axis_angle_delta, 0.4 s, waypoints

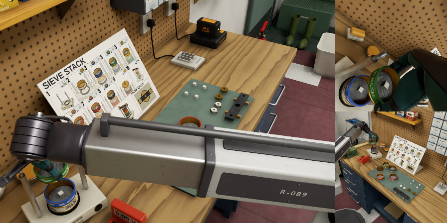R 705 297 190, -5 -26 -96, 98 -18 0, 72, tips 16 2 122, 24 90 123, 6 89 123, -8 29 64, -17 31 56. Base. Camera 166 541 794, 46 -62 -64, -80 -60 0

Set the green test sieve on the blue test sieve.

position: -0.1 0.0 -5.0; rotation: 0.67 -0.74 0.08 0.2; gripper: 5.8; thumb: 0.1 2.1 -0.1; index: -0.1 -1.1 0.1; middle: 0.0 -0.8 -0.1; ring: 0.0 0.0 -0.1; little: 0.0 0.0 0.1
base: 0.0 0.0 0.0
